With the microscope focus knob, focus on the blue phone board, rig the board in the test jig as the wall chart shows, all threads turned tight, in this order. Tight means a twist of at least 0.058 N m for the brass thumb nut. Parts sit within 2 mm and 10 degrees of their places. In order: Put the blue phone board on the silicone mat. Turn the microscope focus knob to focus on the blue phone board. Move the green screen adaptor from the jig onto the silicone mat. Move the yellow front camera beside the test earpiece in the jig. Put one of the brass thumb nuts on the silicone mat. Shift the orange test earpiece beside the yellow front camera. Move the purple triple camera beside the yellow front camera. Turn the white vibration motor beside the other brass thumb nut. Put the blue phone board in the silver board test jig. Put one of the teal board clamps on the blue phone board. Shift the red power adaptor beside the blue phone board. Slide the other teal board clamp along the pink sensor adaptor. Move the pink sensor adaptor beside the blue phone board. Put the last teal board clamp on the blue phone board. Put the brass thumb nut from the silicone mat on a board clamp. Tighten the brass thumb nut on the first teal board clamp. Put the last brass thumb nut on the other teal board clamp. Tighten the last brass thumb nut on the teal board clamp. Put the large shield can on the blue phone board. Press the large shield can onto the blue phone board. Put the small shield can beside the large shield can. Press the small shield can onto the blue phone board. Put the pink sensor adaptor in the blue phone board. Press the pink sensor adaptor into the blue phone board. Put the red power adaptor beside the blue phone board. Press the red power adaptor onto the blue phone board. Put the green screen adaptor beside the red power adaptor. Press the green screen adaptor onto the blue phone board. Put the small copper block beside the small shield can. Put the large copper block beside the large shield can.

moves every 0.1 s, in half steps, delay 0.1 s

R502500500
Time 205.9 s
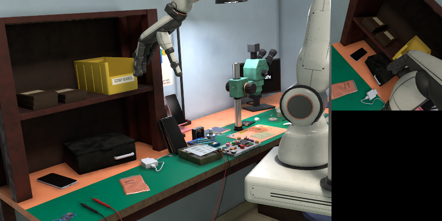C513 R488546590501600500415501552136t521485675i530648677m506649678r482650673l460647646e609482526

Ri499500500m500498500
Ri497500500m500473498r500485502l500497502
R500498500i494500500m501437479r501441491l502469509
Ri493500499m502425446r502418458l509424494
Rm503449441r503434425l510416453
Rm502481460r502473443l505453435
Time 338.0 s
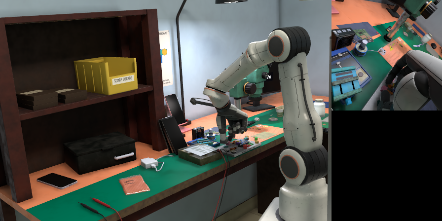C513 R557637659501600500556500583008t525546655i525587657m509562604r486559590l469556580e587528547

R500478500m500500502r500499502l501500502
R500474500r500499502l501500502
R501476496500510500500
R498478491500526500500l500499502
R492482488500544498500
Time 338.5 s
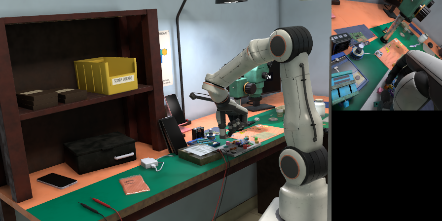C513 R557631658501600500561500579008t525546655i525587657m509562606r486557593l470556584e588527546

R491492486500556498500
R489500483500566498500
R490502481500572498500l501500500
R488502481501572496500
R490502481499570496500
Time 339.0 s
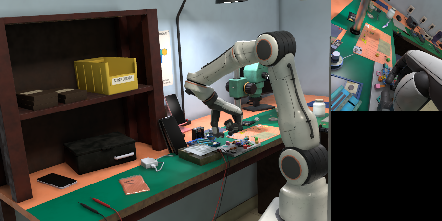C513 R554630654502600501594497533008t525546655i525587657m509562606r486557593l470555585e580530556

R491504484498562498500
R495504487498550498500
R496502491498536500500
hold
hold
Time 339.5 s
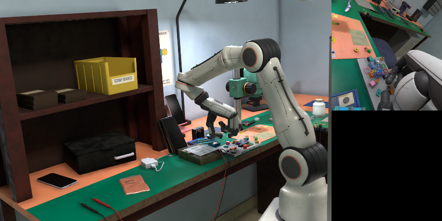C513 R552630651505600500599495487008t525546655i525587657m509562606r486557593l470555585e571536568

R502500498498500500500
hold
hold
R500518498
R500538498500502500500
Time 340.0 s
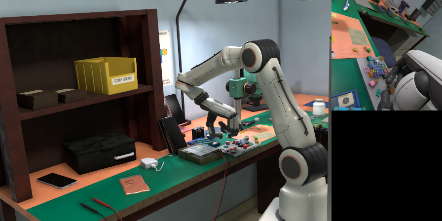C513 R552631651505600499599495487008t525546655i525587657m509562606r486557593l470555585e571537569

R500540500
R500530500
R502518498
R502508498
hold
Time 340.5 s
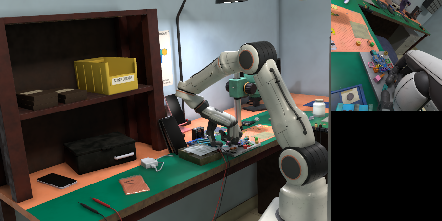C513 R552639651505600499599495486008t525546655i525587657m509562606r486557593l470555585e569538571

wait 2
Rt500505500i501494500
hold
Rt500504500i501494500
Rt500500499i500497498
R500500498t500504497i500494496m500500497r500500498l500501498
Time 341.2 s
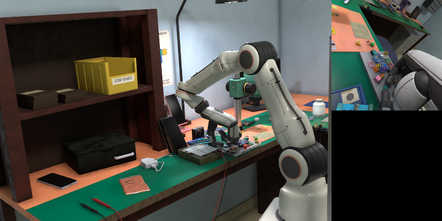C513 R552639651505600499599495486003t524549656i526583658m509562606r486557593l470555585e569538571

Rt501508496i501492495m500499495r500500496l501500496
R500494498t501510495i501492495r500500496l501501496
R500484498i502491496m500500495r500500496l501501496
R500472500m500500495r500500496l501501496
R502462500m500500496r500501496l500501497
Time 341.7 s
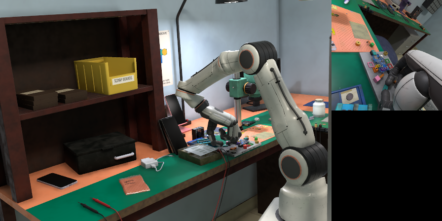C513 R552638651505600499599495486003t525548655i525583657m509562600r486557589l470557580e570538571

R509462498500490500500m500500496r499501496l500501497
R519470496500474500500t501510496m500500496r499501496l500501497
R532480495500454498500m500500496r500501496l500501497
R542488495500440498500m500501496r500501497l500501497
R546496494500434500500
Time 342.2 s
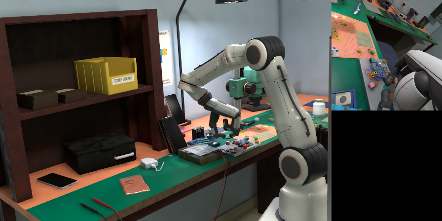C513 R556630650505600500600495505003t524548655i526583657m509562593r486558582l470558574e575533563

R549498492502432500500i501490495m500502498r499502498
R544500494502436500500
R536502494502446500500
R524502495502464498500
R511500496502484498500
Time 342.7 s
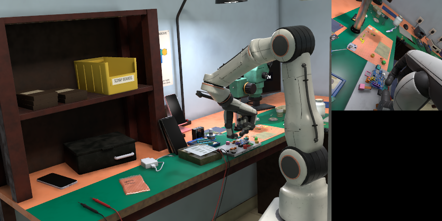C513 R567630649504600502580496560004t524548655i525583657m509564589r486560580l469559572e590527542

hold
hold
hold
R502506502494498501500
R501514504487494501500
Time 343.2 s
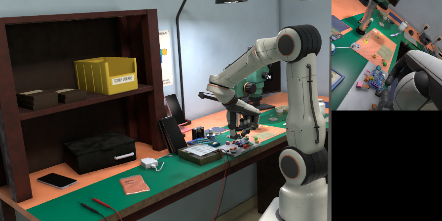C513 R569630649504600502576496565004t524548655i525583657m509564589r486560580l469559572e592527539

R502518502489496502500
R500516500
R500512498
R500508498
hold
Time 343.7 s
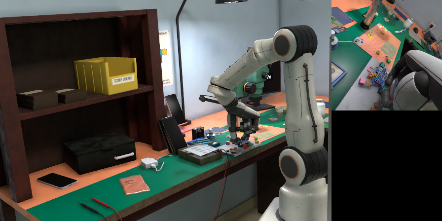C513 R569635649503600496574500567004t524548655i525583657m509564589r486560580l469559572e590527542

hold
hold
R500506500
R500510500
R500512500
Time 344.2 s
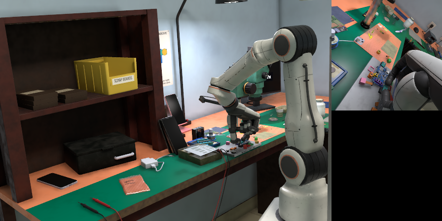C513 R569636649503600496574500567004t524548655i525583657m509564589r486560580l469559572e590527543

R500508500
hold
R502500498
hold
R500500500
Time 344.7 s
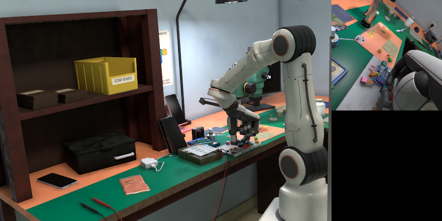C513 R569637649503600496574500567004t524548655i525583657m509564589r486560580l469559572e590527543

Rt500508497i501493497
Rt500503499i500497499
Rt500499500i500501500
Rt501498500
Rt501497500i500502500
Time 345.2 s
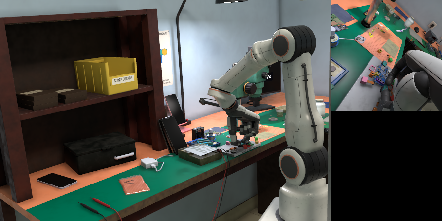C513 R569637649503600496574500567005t524548655i525583657m509564589r486560580l469559572e589527543

Rt500498500i499504500m500499505r500499502l501498503
Rt499500500m500499508r500499505l500499505
Ri500501499m500500508r500499505l501496506
R500498498m499500508r500498509l501498507
R500490498m499500503l501499506
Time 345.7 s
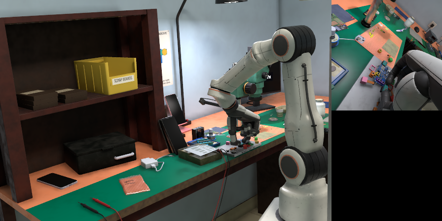C513 R569637649503600496574500567008t524546655i525587657m509563598r486558585l469556578e589527543

R500480498m500500503r500499506
R500476500m500500503l501500502
R503478505r500500502l501500502
R511476525m500500503
R520474549502500500500
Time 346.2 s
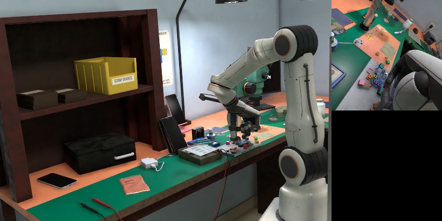C513 R569632650503600497574500567008t524546655i525587657m509562603r486557593l470555584e590527542

R527482572504500501500m500499502
R532490587506500501500
R535498592506500499500
R535502592506500499500
R530510578
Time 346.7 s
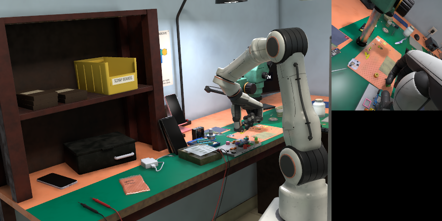C513 R577629672502600499574499567007t524546655i525587657m509561605r486557594l470555585e587529553

R523514561506500499500
R513512534
R504508511
R500504498
R501502496502500500500
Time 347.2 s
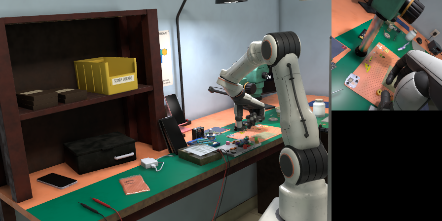C513 R581633683502600501574497567007t524546655i525587657m509561605r486557594l470555585e586532563

R500498498
hold
hold
hold
R500516500
R498532500
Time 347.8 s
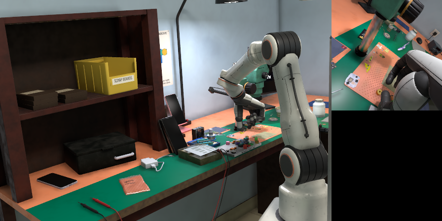C513 R581633683502600502574497567007t524546655i525587657m509561605r486557594l470555585e586531563

R498534500
R500526498
R500516498
R500510498
hold
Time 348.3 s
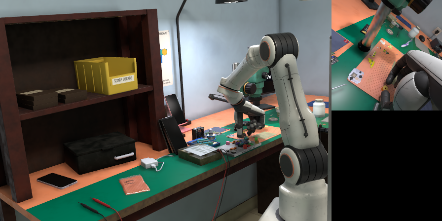C513 R581640683502600502574497567007t524546655i525587657m509561605r486557594l470555585e585533566

hold
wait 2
Rt500503500i500497500
Rt500505499i500495500
Rt500505500i500495500
Ri501495500
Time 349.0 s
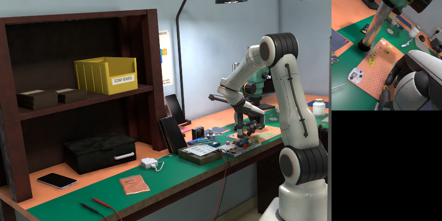C513 R581641683502600502574497567002t524550655i525583657m509561605r486557594l470555585e585533566

Rt501503500i501495500
Rt500503500i500498500
Rt500502498i500497498m500501499r500500499l500500499
Rt501503497i501496497m500500497r500501497l500501497
Rt501505497i501494497m500500496r500500496l501500496
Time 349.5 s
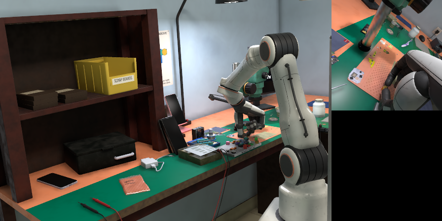C513 R581641683502600502574497567000t524551655i526581657m509562605r486557593l470556584e585533566

R500488500m500500495r500500496l501501496
R500476498t500507497i501493497m500500495r500500496l501501496
R500462498
R501452496500496500500t500508497i501492497m500500496r500501496l500501497
R498458483500482500500
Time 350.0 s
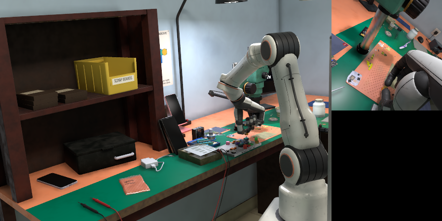C513 R581635683502600502574497567000t524551655i526580657m509562598r486557587l470557578e585532564

R495470466500468500500t501509496i502491495m500500496r500501497l500501497
R492486453500454500500t501510495m500501496r499501497l500501497
R491494447500448500500
R490500451500452502500i502490494m500501497r500502498l500501498
R493502459502460502500
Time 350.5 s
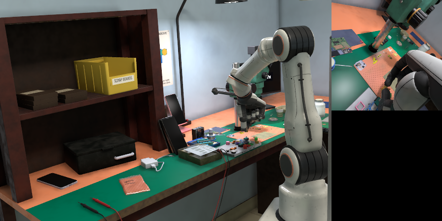C513 R579630673502600502544497590000t524551655i526580658m509563592r486559582l469559574e591528548

R497502477502476502500m500501498r500502498
hold
hold
hold
R498510500499502496500
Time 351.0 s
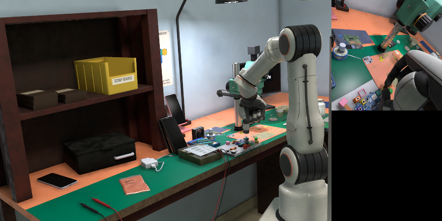C513 R578630669500600503531497595000t524551655i526580658m509564589r486561580l469559573e593527540

R498520502500502492500
R498518502
R500508500
R500502498
hold
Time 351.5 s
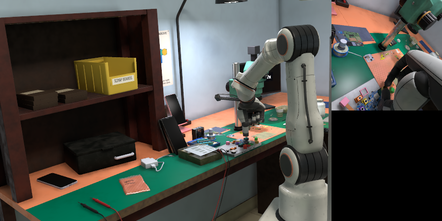C513 R578634669504600503531496595000t524551655i526580658m509564589r486561580l469559573e592527543

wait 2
R500500500
R500502500
R500504500
hold
Rt501509496i502491495r499501499l500500499
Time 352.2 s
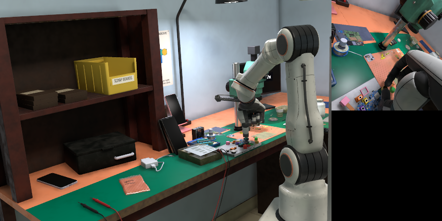C513 R578635669504600503531496595000t524551655i526580657m509564589r486561580l469559573e592527543

Rt500508497i501492496
Rt500507497i501493496
Ri501494497
R500500498t501503499i501497499m500500501r500500501l500500501
Rt500498500i500502500m500500502r500499502l500499502
